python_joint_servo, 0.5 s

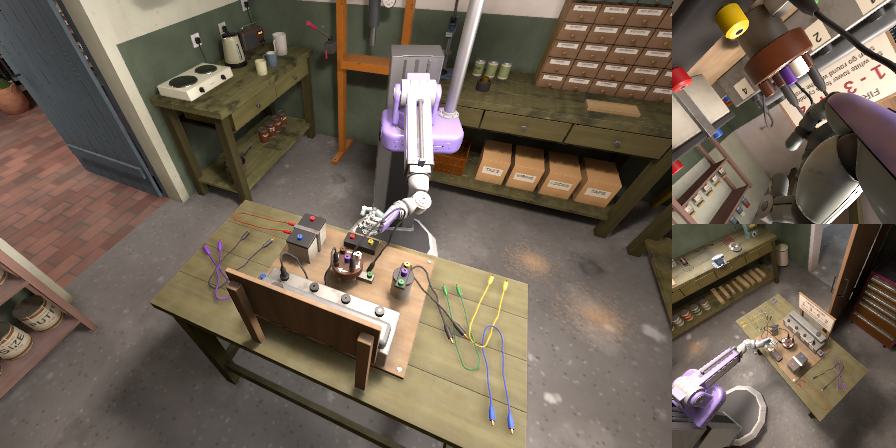R joints -1 67 9 -104 -62 11, 595 -201 1014, -6 -98 18, 97 -10 -21, 11, tips 17 26 104, 17 69 105, 6 36 87, -9 31 78, -19 32 71. Torso joints 706. Base. Camera 1339 -176 1762, -69 -9 -72, -11 99 -2
arm.servo_j([-0.019, 1.174, 0.009, -1.817, -1.075, 0.185])
arm.gripper.move(0.011)
arm.move_thumb(0.017, 0.026, 0.104)
arm.move_index(0.017, 0.069, 0.105)
arm.move_middle(0.006, 0.036, 0.087)
arm.move_ring(-0.009, 0.031, 0.078)
arm.move_little(-0.019, 0.032, 0.071)
torso.move(0.706)
base.move(0.000, 0.000, 0.000)

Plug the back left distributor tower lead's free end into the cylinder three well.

arm.servo_j([-0.081, 1.099, 0.011, -1.884, -0.808, 0.251])
arm.move_index(0.017, 0.069, 0.106)
arm.move_ring(-0.008, 0.031, 0.077)
arm.move_little(-0.018, 0.032, 0.071)
